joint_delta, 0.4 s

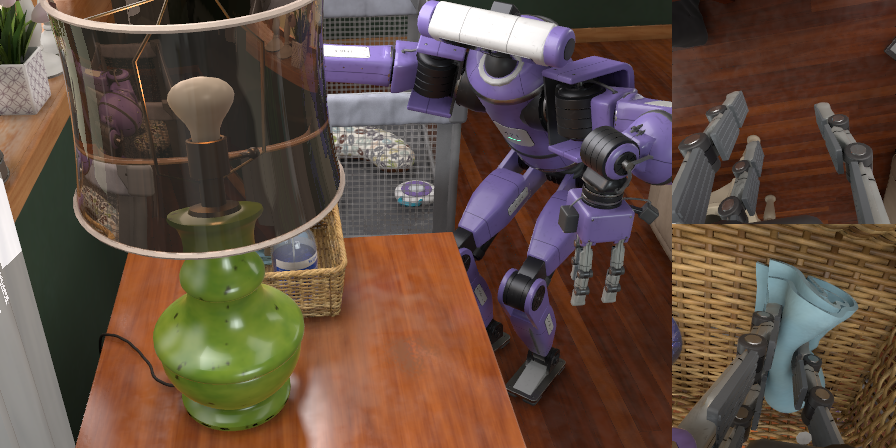R joints 123 82 -81 101 95 -82 91, 657 -235 676, -1 0 -100, -69 -72 1, 17. L joints 132 112 -78 108 106 -96 -15, 552 410 816, 0 -1 -100, -66 -75 1, 58. Torso joints 144. Camera 1663 843 1652, -63 -57 -54, -66 75 -2

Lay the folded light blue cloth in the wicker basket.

R501501501501501498500544
